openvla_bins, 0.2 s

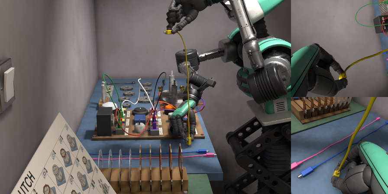R 147 143 1456, 21 97 -11, -86 13 -50, 1, tips 15 34 124, 16 56 125, 6 44 70, -10 40 61, -21 40 56. L 82 -208 1309, -57 77 -29, 65 21 -73, 1, tips 15 -36 124, 16 -59 125, 7 -45 65, -10 -42 58, -21 -41 52. Base. Camera 591, -2 -96 -29

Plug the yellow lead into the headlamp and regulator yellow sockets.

128 128 128 128 128 128 0 128 128 128 128 128 128 128 128 126 128 128 127 128 128 127 128 128 128 128 128 128 0 128 128 128 128 128 128 128 128 128 128 128 128 128 128 128 128 128 128
